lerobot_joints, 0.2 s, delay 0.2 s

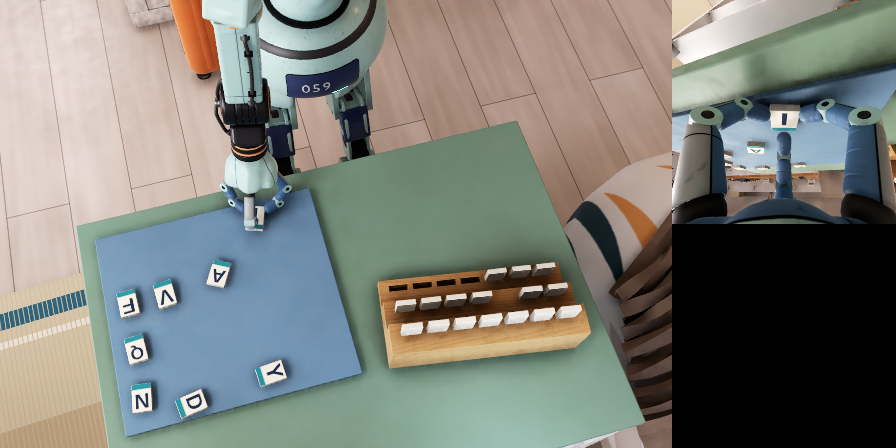R joints 32 34 141 -21 -21 -53, 335 -192 16, 35 -11 -93, 70 69 18, 33, tips 0 -25 134, 22 14 134, -20 11 133. Torso joints 316. Base. Camera 939 -200 1291, -39 10 -91, 26 97 0
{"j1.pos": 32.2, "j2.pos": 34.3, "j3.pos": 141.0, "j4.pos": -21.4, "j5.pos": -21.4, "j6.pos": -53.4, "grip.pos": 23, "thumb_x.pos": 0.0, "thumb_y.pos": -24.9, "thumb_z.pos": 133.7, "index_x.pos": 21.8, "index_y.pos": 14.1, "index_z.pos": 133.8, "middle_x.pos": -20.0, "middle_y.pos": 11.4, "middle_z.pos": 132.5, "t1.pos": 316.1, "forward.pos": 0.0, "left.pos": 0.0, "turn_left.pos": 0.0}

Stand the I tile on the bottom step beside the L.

{"j1.pos": 32.2, "j2.pos": 34.4, "j3.pos": 141.0, "j4.pos": -21.4, "j5.pos": -21.4, "j6.pos": -53.4, "grip.pos": 12, "thumb_x.pos": 0.0, "thumb_y.pos": -21.0, "thumb_z.pos": 130.8, "index_x.pos": 15.5, "index_y.pos": 8.3, "index_z.pos": 129.0, "middle_x.pos": -15.0, "middle_y.pos": 9.0, "middle_z.pos": 129.4, "t1.pos": 316.1, "forward.pos": -0.1, "left.pos": 0.1, "turn_left.pos": 0.0}
